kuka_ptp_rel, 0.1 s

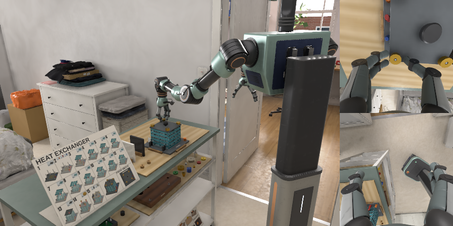R joints 36 -10 77 -9 -113 148, 583 -168 227, -1 0 -100, -83 -56 1, 126, tips 0 -80 143, 12 78 144, -12 79 144. L joints 38 19 56 15 -96 -63, 596 408 155, 1 0 -100, -61 79 0, 30, tips 0 24 145, 12 -24 147, -12 -24 147. Torso joints 917. Base. Camera -940 847 759, 90 -28 -33, -31 -95 -3

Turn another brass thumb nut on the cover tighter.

L: PTP_REL {A1 -0.14, A2 -0.02, A3 0.55, A4 0.03, A5 -0.44, A6 -0.10}
L: GRIP(32.5)
L: SET_thumb({thumb_x 0.0, thumb_y 1.4, thumb_z 0.7})
